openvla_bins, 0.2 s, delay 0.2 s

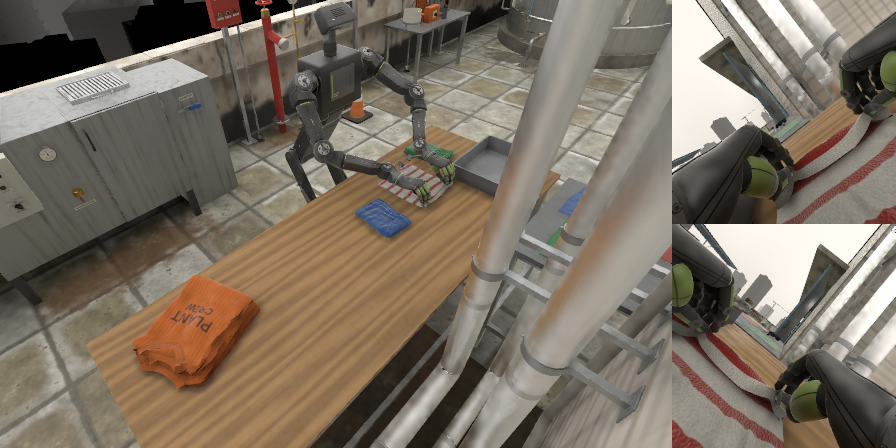R 403 -113 1670, 54 80 26, 63 -18 -76, 0, tips 17 46 122, 22 59 126, 4 56 125, -13 52 121, -27 53 109. L 518 -198 1748, 37 92 14, -41 3 91, 0, tips 18 -45 122, 23 -59 126, 4 -56 124, -12 -53 122, -28 -55 109. Base. Camera 1113, -4 -73 -68

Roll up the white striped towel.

125 128 133 126 129 127 0 128 128 128 128 127 128 128 128 128 128 128 128 128 128 128 124 127 133 126 129 126 0 128 128 128 128 128 128 128 128 128 128 128 128 128 128 128 128 128 128
